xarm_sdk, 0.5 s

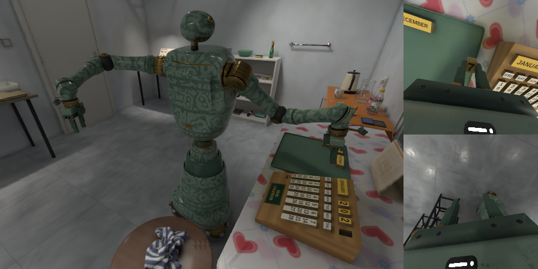R 531 -413 925, 0 0 -100, -81 -58 0, 55. L 13 688 869, -2 15 -99, 99 10 0, 21. Base. Camera 899 615 1369, -72 -50 -48, -57 82 -1
right.set_servo_cartesian([531.1, -412.6, 924.5, -179.8, 0.2, -54.2])
right.set_gripper_position(429)
left.set_servo_cartesian([12.9, 687.7, 868.6, -179.8, -8.6, 96.0])
left.set_gripper_position(162)
base.move(0.0, 0.0, 0.0)

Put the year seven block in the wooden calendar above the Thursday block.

right.set_servo_cartesian([531.3, -412.5, 924.1, -179.8, 0.2, -54.2])
left.set_servo_cartesian([142.2, 705.1, 884.6, -180.1, -12.4, 95.5])
left.set_gripper_position(85)
base.move(-0.1, 0.0, 0.0)
